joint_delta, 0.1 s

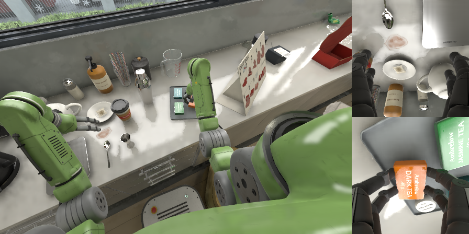R joints 11 1 56 63 116 148 55, 547 -302 42, 11 -9 -99, 61 79 0, 45, tips 19 -30 146, 18 31 146, -18 31 146, -18 -30 146. L joints 11 -21 79 77 112 161 9, 496 265 139, 31 1 -95, 1 100 1, 126, tips 18 74 147, 18 -74 147, -18 -74 147, -18 74 147. Torso joints 615. Base. Head -20 56. Camera 100 -25 650, 52 -19 -83, -34 -94 0

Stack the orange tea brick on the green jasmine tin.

R472474565482467543434485t500534485i500450474m500451474r500548475 Lt500499500i500501500m500500500r500500500 B500500500
